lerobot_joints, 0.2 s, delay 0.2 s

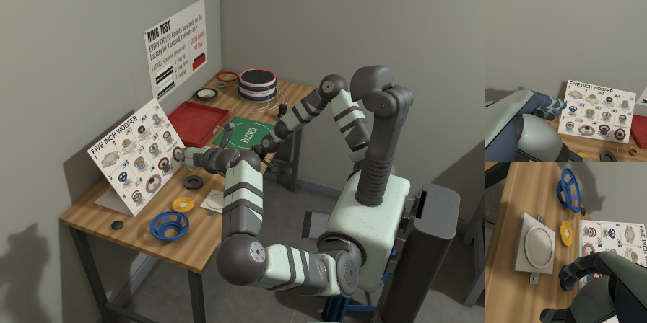R joints 137 30 9 111 0 10 -80, 556 -245 96, 30 -27 -91, 67 74 0, 41, tips 13 13 105, 20 66 106, 5 67 105, -8 34 56. L joints 145 45 76 117 55 5 41, 510 72 431, 35 -80 -50, -90 -43 7, 81, tips 13 10 103, 18 -89 104, 3 -89 105, -11 -90 102. Torso joints 689. Base. Camera -7 821 1089, 36 -71 -61, -89 -46 1
{"right_j1.pos": 136.7, "right_j2.pos": 29.9, "right_j3.pos": 9.0, "right_j4.pos": 110.8, "right_j5.pos": -0.5, "right_j6.pos": 9.9, "right_j7.pos": -79.5, "right_grip.pos": 51, "right_thumb_x.pos": 12.7, "right_thumb_y.pos": 12.5, "right_thumb_z.pos": 104.5, "right_index_x.pos": 19.7, "right_index_y.pos": 66.4, "right_index_z.pos": 105.6, "right_middle_x.pos": 5.1, "right_middle_y.pos": 66.5, "right_middle_z.pos": 105.3, "right_ring_x.pos": -8.2, "right_ring_y.pos": 33.5, "right_ring_z.pos": 55.7, "left_j1.pos": 145.4, "left_j2.pos": 45.3, "left_j3.pos": 76.3, "left_j4.pos": 117.5, "left_j5.pos": 54.7, "left_j6.pos": 4.9, "left_j7.pos": 40.7, "left_grip.pos": 100, "left_thumb_x.pos": 12.6, "left_thumb_y.pos": 10.3, "left_thumb_z.pos": 103.3, "left_index_x.pos": 17.8, "left_index_y.pos": -89.0, "left_index_z.pos": 104.3, "left_middle_x.pos": 3.4, "left_middle_y.pos": -89.5, "left_middle_z.pos": 105.3, "left_ring_x.pos": -10.6, "left_ring_y.pos": -90.1, "left_ring_z.pos": 102.1, "t1.pos": 688.6, "forward.pos": 0.0, "left.pos": 0.0, "turn_left.pos": 0.0}

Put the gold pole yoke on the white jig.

{"right_j1.pos": 136.8, "right_j2.pos": 30.0, "right_j3.pos": 8.9, "right_j4.pos": 111.1, "right_j5.pos": -0.5, "right_j6.pos": 10.1, "right_j7.pos": -79.6, "right_grip.pos": 51, "right_thumb_x.pos": 12.8, "right_thumb_y.pos": 12.3, "right_thumb_z.pos": 104.5, "right_index_x.pos": 19.7, "right_index_y.pos": 66.6, "right_index_z.pos": 105.6, "right_middle_x.pos": 5.1, "right_middle_y.pos": 66.7, "right_middle_z.pos": 105.4, "right_ring_x.pos": -8.9, "right_ring_y.pos": 33.6, "right_ring_z.pos": 55.8, "left_j1.pos": 145.6, "left_j2.pos": 45.4, "left_j3.pos": 76.4, "left_j4.pos": 117.7, "left_j5.pos": 54.8, "left_j6.pos": 4.9, "left_j7.pos": 40.9, "left_grip.pos": 100, "left_thumb_x.pos": 12.6, "left_thumb_y.pos": 10.3, "left_thumb_z.pos": 103.3, "left_index_x.pos": 17.8, "left_index_y.pos": -89.0, "left_index_z.pos": 104.3, "left_middle_x.pos": 3.4, "left_middle_y.pos": -89.5, "left_middle_z.pos": 105.3, "left_ring_x.pos": -10.6, "left_ring_y.pos": -90.1, "left_ring_z.pos": 102.1, "t1.pos": 688.6, "forward.pos": 84.7, "left.pos": -16.6, "turn_left.pos": -3.8}
